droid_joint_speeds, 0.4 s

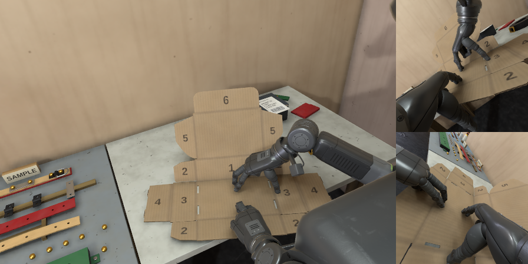R joints 27 23 -32 100 47 -72 -20, 459 -85 14, 3 2 -100, 57 82 3, 96, tips 15 -14 122, 24 105 124, 6 105 125, -10 40 66, -21 39 60. L joints -4 11 -49 116 -40 -58 54, 358 -5 -10, 41 -12 -90, -90 8 -42, 96, tips 15 12 123, 23 -106 124, 6 -107 125, -10 -40 66, -21 -39 59. Torso joints 310. Base. Camera -41 252 658, 77 -27 -58, -39 -91 -10

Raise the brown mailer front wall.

[0.14, -0.02, -0.05, -0.19, 0.24, -0.02, -0.34, 0.00, 0.000, 0.003, 0.000, 0.000, 0.000, 0.000, 0.001, 0.005, 0.002, 0.000, 0.000, 0.000, 0.000, 0.000, 0.000, -0.01, -0.01, -0.01, 0.02, -0.01, -0.02, -0.01, 0.08, 0.000, 0.000, 0.000, 0.000, 0.000, 0.000, 0.000, 0.000, 0.000, 0.000, 0.000, 0.000, 0.000, 0.000, 0.000, 0.000, 0.000, 0.000, 0.000]
